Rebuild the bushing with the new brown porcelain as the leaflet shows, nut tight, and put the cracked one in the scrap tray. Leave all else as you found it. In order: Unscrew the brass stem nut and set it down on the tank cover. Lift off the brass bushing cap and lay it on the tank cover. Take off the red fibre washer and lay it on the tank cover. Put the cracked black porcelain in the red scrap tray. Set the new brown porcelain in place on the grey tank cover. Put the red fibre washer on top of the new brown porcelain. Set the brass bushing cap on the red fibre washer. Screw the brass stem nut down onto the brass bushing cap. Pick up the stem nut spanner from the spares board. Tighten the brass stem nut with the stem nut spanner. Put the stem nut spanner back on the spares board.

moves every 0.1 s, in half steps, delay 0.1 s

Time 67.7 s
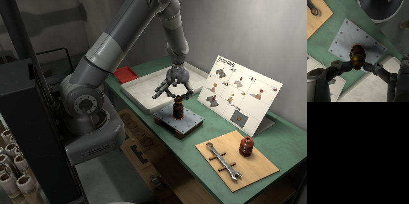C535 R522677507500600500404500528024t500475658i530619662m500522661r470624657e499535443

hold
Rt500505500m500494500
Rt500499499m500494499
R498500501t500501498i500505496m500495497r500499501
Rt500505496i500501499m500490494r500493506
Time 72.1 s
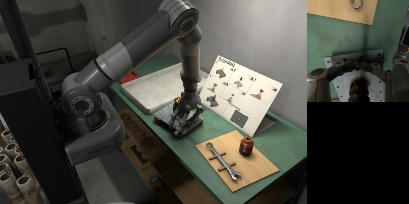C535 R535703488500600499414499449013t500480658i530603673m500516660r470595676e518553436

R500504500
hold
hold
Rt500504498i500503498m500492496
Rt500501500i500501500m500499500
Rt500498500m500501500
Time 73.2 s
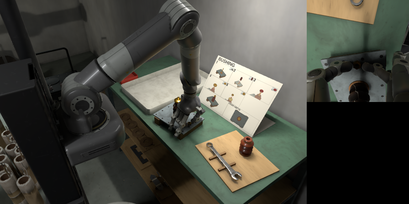C535 R535707489500600500414500450027t500473658i530603674m500523660r470599674e518555437

Rt500490502i500519486m500516499r500516490
Ri500513490m500503500r500512492
Rt500495501i500508493m500496501r500510492
Ri500504496r500507494
R500492500i500503497
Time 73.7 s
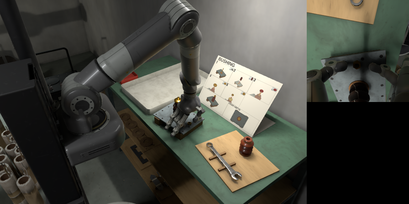C535 R535706489500600500414500450051t500462659i530621660m500537660r470621660e518555437

R500476500500504500500t500498501i500505496
R500452500500508500500t500502499m500499500
R500430500500512500500t500503499
R500416500501516502500t500503499i500501499
R500410500501516502500t500502499
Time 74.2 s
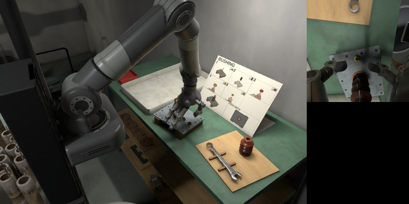C535 R535694489501600500410501456049t500462659i530625657m500534660r470624657e514547434

R498408501500516500500
R494408507498518501500
R484424524499520503500t500501500
R470452544501520502500
R461476558498520501500
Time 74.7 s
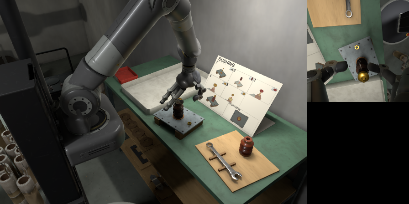C535 R533671492500600500404500473048t500463658i530625657m500534660r470624657e504533427

R457492564498518501500
R462500556500514500500
R472502539500510500500
R484500524500506500500
R493498509
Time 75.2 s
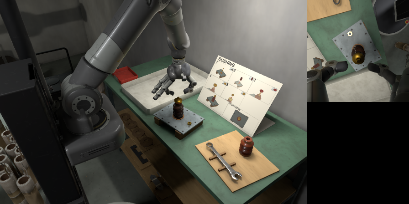C535 R523669505500600499401500486047t500464658i530625657m500534660r470624657e500533437

hold
hold
hold
R500516500
R500534500
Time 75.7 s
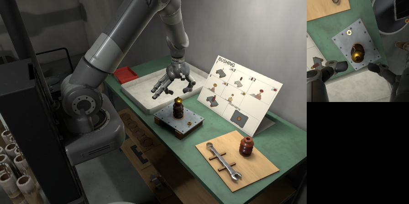C535 R522669507500600499401500487047t500464658i530625657m500534660r470624657e499533438

R500546500
R500548500
R500538500
R498526501
R499514498
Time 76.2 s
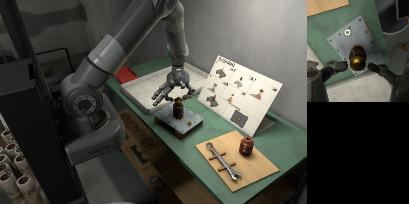C535 R522681507500600499401500487047t500464658i530625657m500534660r470624657e503538442

hold
hold
hold
Rt500507500m500491500
Rt500500501m500498500
Rt500502499i500497502m500496498r500497502
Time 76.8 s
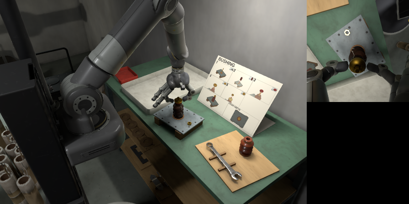C535 R522682507500600499401500487044t500465658i530625657m500532660r470624657e504539443

Rt500502499i500500499m500498499r500501500
Rt500505499i500498502m500495499r500498502
Rt500506499i500495504m500492498r500495505
Rt500506498i500492506m500491497r500492506
Rt500506498i500492506m500491497r500492506
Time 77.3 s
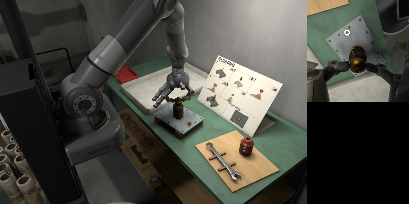C535 R522682507500600500401500487037t500468658i530622659m500528660r470622660e504539443

Ri500492506r500492506
Ri500492505r500492505
Ri500492505r500492505
R500494500i500492505r500492505
R500482500500502500500i500492505r500492505
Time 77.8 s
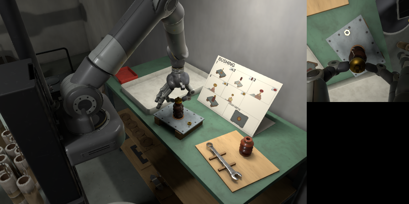C535 R522682507500600499401500487036t500469658i530608669m500528659r470607670e504539443

R500466500500506500500t500506498i500492505m500491497r500492505
R500454500500508500500i500491504m500491497r500493503
R494452490501510502500
R481466469501512502500
R472486451500512500500t500506497i500499501r500497501
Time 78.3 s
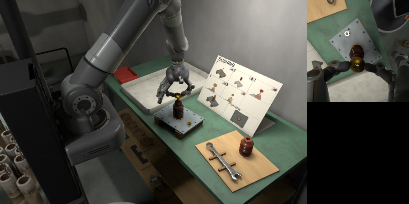C535 R521672505500600500400500494033t500469658i530595676m500526659r470597675e500534439

R463506439500512500500
R466536447500512500500
R480570465498512501500
R490594485499510503500
R496602495500506500500
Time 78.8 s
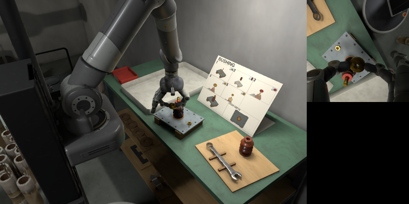C535 R514682492500600500400500506033t500469658i530595676m500526659r470595676e497530437

R499596498
R500584500
R500564500500500500500
R500540500
R500520500
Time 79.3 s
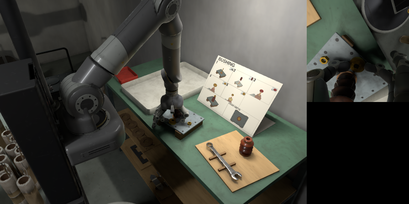C535 R514705492499600499400499508033t500469658i530595676m500526659r470594676e505545450

hold
hold
hold
R500500500
hold
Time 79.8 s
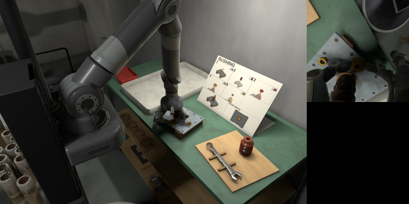C535 R514706492500600500400500508034t500470657i530595676m500527659r470594676e505547452

hold
hold
R500500500
hold
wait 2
R500500500
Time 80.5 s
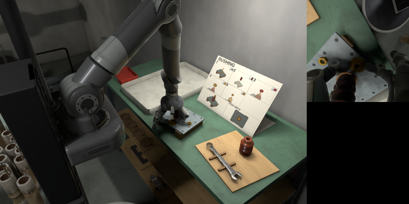C535 R514706492500600500400500508034t500470657i530595676m500527659r470594676e505547452

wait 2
R500500500
Rt500505499m500493498
Rt500502499m500497499
Rt500499500m500501500
Rt500498500m500502500
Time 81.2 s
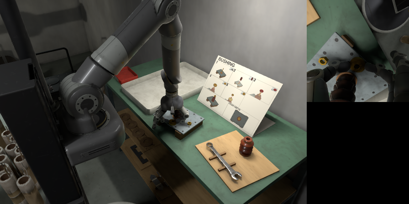C535 R514705492500600500400500508034t500470658i530595676m500527659r470594676e505547452

Rt500496500m500503500
Rt500496500i500504498m500504500r500504498
Ri500512494r500513494
Ri500518490r500520489
Ri500518489m500501500r500519488
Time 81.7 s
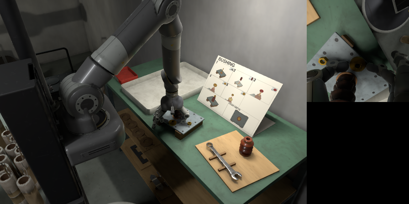C535 R514705492500600500400500507042t500466657i530599674m500531660r470599674e505547452

Ri500515489m500501500r500515489
Ri500512491r500511492
Ri500508493r500507494
Rr500504497
R500492500500506500500i500502498
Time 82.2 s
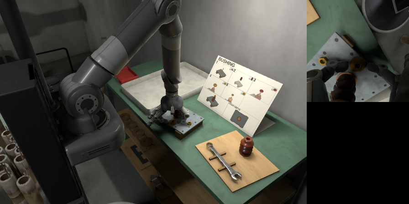C535 R514705492500600500400500507044t500465657i530622659m500532660r470623659e505547451

R500482500500514500500
R499462498500520500500
R500444500500528500500
R500434500500532500500
R498432501500532500500
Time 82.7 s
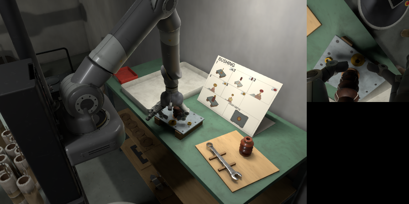C535 R514699492500600500402500520044t500465657i530624657m500532660r470625657e502541448

R500432500500534500500
R500432500500534500500
R500434500499534503500
R502438506499534503500
R510450513500534500500
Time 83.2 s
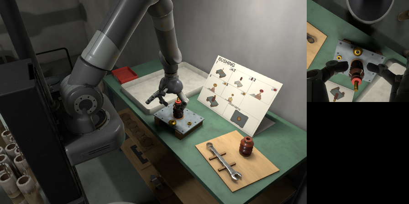C535 R514680492501600500414500550044t500465657i530624657m500532660r470625657e493528439

R513464523500534500500
R520478533498534501500
R524488540498534501500
R527496541500532500500
R525498542500528500500
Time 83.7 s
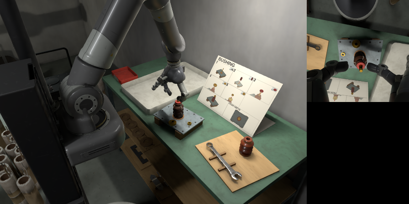C535 R518669499500600500438500578044t500465657i530624657m500532660r470625657e489526441

R520500533500522500500
R513500523502516499500
R506500510
hold
R502500499500500500500
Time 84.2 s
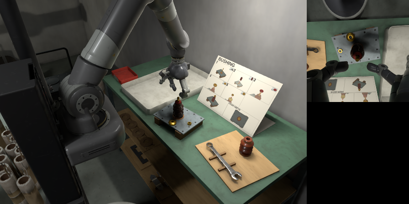C535 R522669507500600500454500589044t500465657i530624657m500532660r470625657e491529445

hold
Rt500505500m500497500
R500514500t500503500m500498499
R500532500t500504500i500496503m500495499r500498502
R500546500t500500501i500501500m500500501r500500499
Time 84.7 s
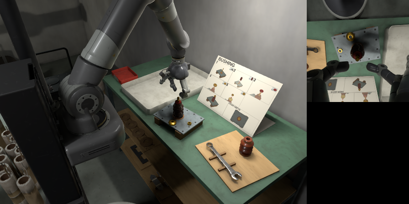C535 R522669507500600500454500589041t500467657i530624657m500531660r470625657e491530446

R500550500t500502500i500500501m500497500r500499500
R500542500i500502498m500499501r500502498
R500528500i500499500m500497499r500503497
R500514500t500501500i500501499m500499500r500505496
R500504500t500501500i500503497m500497499
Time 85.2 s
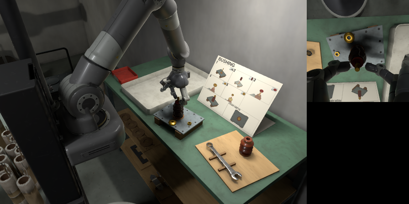C535 R523681507500600500454500589036t500469658i530622659m500528660r470620661e495536451

Ri500505496m500500501r500505496
Ri500505496
Rt500503500m500498500r500502498
Rt500510500m500495500
Rt500506500i500501499
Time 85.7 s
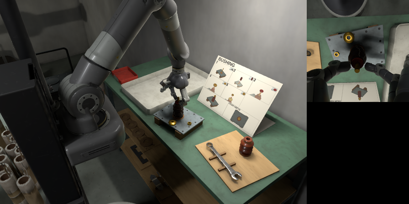C535 R523682507500600500454500589033t500471658i530624658m500527660r470625657e496536451

Rm500495500
R498500501t500497500m500495500
Rt500498499m500499499r500499500
Rt500501498i500497503m500497498r500497503
Rt500506498i500493506m500493497r500493506
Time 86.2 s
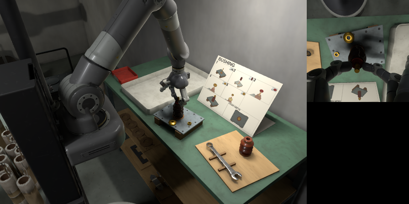C535 R522682507500600500454500589023t500474658i530625657m500521660r470625657e496536451

Ri500493506m500492497r500493506
Ri500492506r500492506
Ri500492506r500492506
Ri500492506r500492506
Ri500492505r500492505
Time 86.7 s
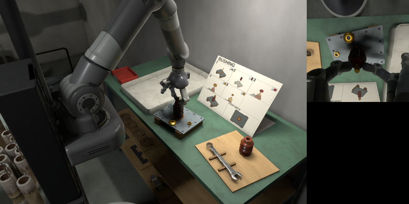C535 R522682507500600500454500589023t500474658i530616664m500521660r470616664e495536451

Ri500492505r500492505
R500492500500504500500i500493504r500492505
R500482500500510500500i500493504r500492505
R500472500500522500500
R500466500500534500500i500495502
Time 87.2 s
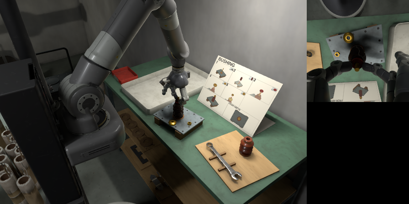C535 R522680507500600500457500590023t500474658i530603673m500521660r470602673e495535450

R500458500500544500500
R501454502500550500500i500496501
R491464516500552500500i500496502
R483480533498554501500
R475494551498554501500
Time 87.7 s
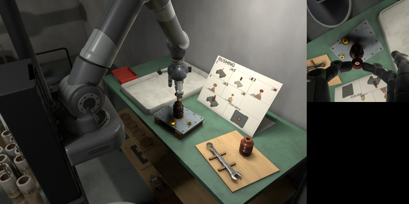C535 R522670508500600501493499600023t500474658i530597675m500520660r470599675e487529450

R470504559500552500500
R469520553500550500500
R476536542500552500500
R487560527502552499500
R495582510502550499500
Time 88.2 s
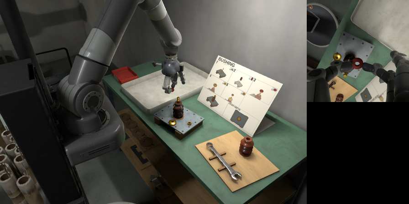C535 R514673522500600499548501588023t500474658i530594677m500520660r470599675e481534462

R501594502502536499500
R502598499502518499500
R499590498502506499500
R501572497502502499500
R501548497
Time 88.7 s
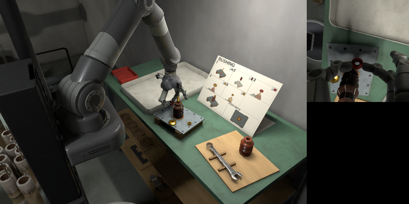C535 R514698524500600500571501570023t500474658i530594677m500520660r470599675e485548474

R499528498
R500512500
R500504500
hold
hold
Rt500503498m500496498
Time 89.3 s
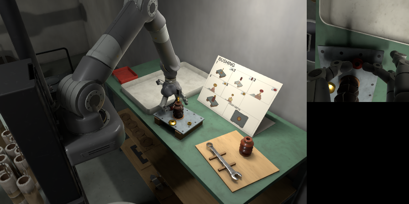C535 R514705524500600500571500570023t500474658i530594677m500520660r470599675e487553477

Rt500501500m500499500
Rt500498500m500501500
Rt500497500m500503500
Rt500495500m500505500
Rt500493500i500514493m500509500r500511493
Rt500495500i500519489r500515491
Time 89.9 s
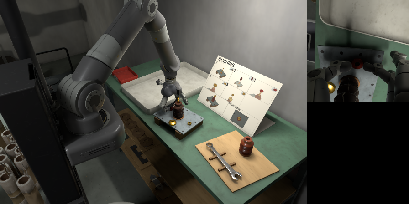C535 R514705524500600500571500570028t500472658i530594677m500523660r470599675e487553477

Ri500522486r500515490
Ri500515489r500513491
Ri500511491r500505495
Ri500507494r500507494
hold
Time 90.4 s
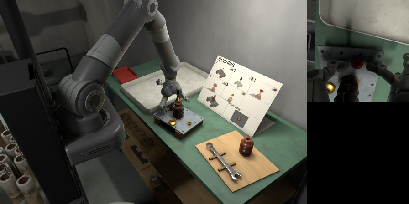C535 R514705524500600500571500570040t500467658i530620661m500530660r470616665e487553477

hold
Ri500501499
R499494498r500505496
R499482498
R500466500r500505496
R500454500r500505495
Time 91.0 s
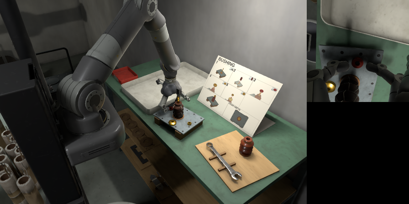C535 R514704524500600500571500570040t500467658i530624657m500530660r470619662e486552476

R500452500
R501462497r500504496
R501476497r500503497
R500490500r500503497
hold
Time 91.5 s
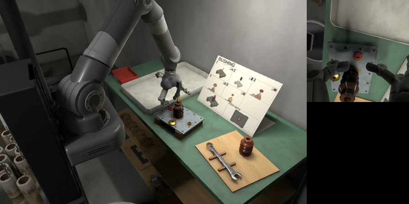C535 R514693523500600501571499570040t500467658i530624657m500530660r470620661e484545472

Rr500503497
Rr500503497
Rt500499502i500499501m500502502r500504497
Rt500489511i500492507m500513511r500498502
Rt500466520i500480515m500535519r500488508
Rt500452516i500472518m500550515r500478513
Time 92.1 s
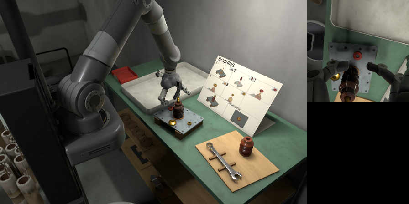C535 R514693524500600500571500570047t500464662i530622659m500534664r470618663e484545472

Rt500457507i500474514m500543506r500482510
Rr500492503
Rt500485497m500509498
Rm500503499
Rr500506496
